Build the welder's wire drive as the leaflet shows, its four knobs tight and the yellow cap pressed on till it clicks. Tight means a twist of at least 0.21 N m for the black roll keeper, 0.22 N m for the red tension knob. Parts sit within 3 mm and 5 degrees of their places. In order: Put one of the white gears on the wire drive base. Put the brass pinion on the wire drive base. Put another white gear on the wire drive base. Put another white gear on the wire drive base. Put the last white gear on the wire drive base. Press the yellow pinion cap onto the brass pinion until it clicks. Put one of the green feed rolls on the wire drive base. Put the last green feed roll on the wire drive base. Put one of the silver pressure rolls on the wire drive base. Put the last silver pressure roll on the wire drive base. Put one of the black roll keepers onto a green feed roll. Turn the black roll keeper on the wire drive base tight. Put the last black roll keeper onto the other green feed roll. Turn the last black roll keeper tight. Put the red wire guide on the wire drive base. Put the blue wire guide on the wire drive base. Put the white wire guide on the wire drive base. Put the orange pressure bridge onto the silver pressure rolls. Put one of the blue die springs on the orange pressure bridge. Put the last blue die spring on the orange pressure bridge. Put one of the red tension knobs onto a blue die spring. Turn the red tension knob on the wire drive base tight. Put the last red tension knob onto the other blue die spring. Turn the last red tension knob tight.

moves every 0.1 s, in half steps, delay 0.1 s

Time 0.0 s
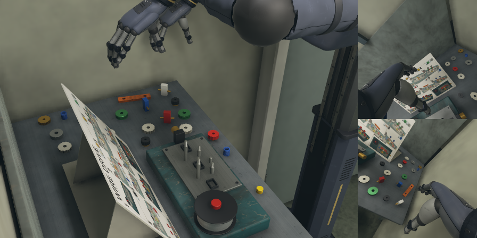C538 R497673562500600500408500460096t515488623i521606624m504606625r487607622l472604602e591652575 L478628469500600500592500540096t515512623i521394624m504394625r487393622l472396602e534575405

hold
B500500503
B500500510
B500500521
L501500498 B500500533
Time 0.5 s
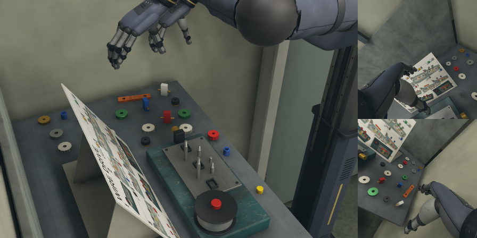C538 R495673560500600500409500458096t515488623i521606624m504606625r487607622l472604602e591652575 L478628467500600500591500541096t515512623i521394624m504394625r487393622l472396602e535574404

L501500496 B500500543
R499498496 B500500552
L501500496 B500500559
B500500566
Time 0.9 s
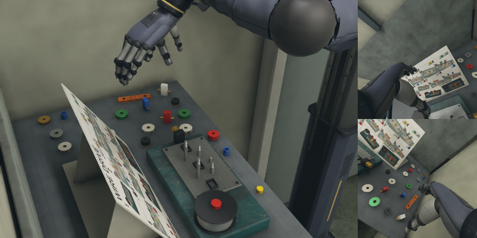C538 R488672545500600500416500446096t515488623i521606624m504606625r487607622l472604602e582652573 L484628451500600500585500553096t515512623i521394624m504394625r487393622l472396602e547574397

R501500498 B500500572
B500500577
B500500580
B500500581
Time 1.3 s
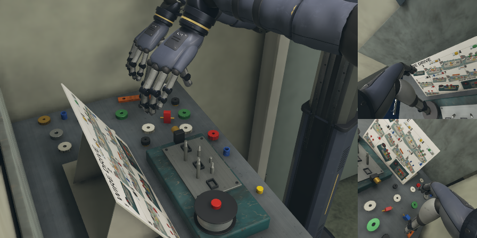C538 R482673520500600500429500429096t515488623i521606624m504606625r487607622l472604602e567652567 L498628427500600500571500570096t515512623i521394624m504394625r487393622l472396602e570574388

L503500500 B500500582
B500500581
B500500578
B500500573
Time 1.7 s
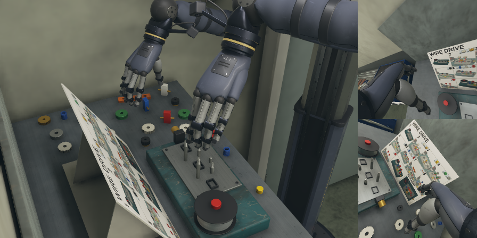C538 R481673491500600500448500415096t515488623i521606624m504606625r487607622l472604602e553652557 L519628404500600500552500585096t515512623i521394624m504394625r487393622l472396602e599575384

B500500568
B500500561
B500500553
R499500503 L498498501 B500500544
